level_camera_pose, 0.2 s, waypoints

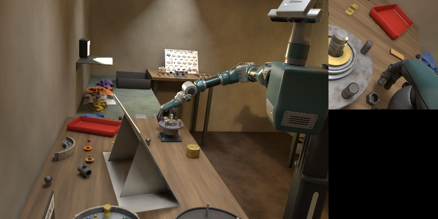R 56 511 1416, -1 100 -1, -100 -1 -6, 39, tips 15 20 124, 24 74 125, 6 74 125, -10 40 66, -21 39 59. Base. Camera 555, 2 29 96, 100 -8 0
R514628604499600499400499494039t500500500i500500500m500500500r500500500l500500500 B500500500

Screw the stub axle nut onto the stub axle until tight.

R514631604499600500400499494040l501500500
